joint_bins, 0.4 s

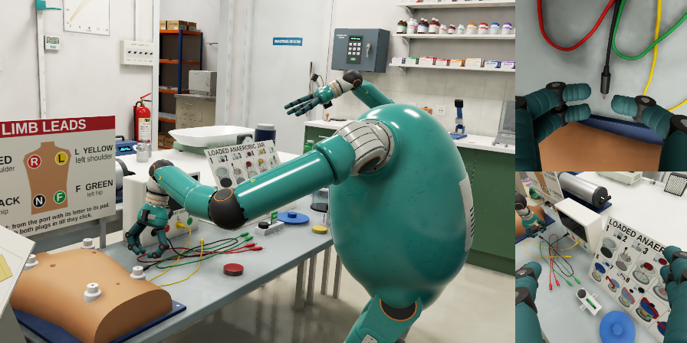R joints 16 87 37 139 -83 62 -66, 388 -236 418, 70 51 -50, 59 -81 0, 126, tips 0 -75 146, 12 74 147, -12 74 147. L joints 54 48 -32 79 47 -98 24, 552 362 40, 8 21 -97, -100 4 -8, 19, tips 0 18 129, 12 -18 130, -12 -17 130. Torso joints 469. Base. Camera -239 1319 558, 43 -88 -21, -89 -45 6

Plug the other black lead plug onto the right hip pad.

128 128 128 128 128 128 128 255 128 128 128 128 128 128 128 128 128 127 125 125 125 125 131 129 38 128 128 128 128 128 128 128 128 128 128 128 128 128
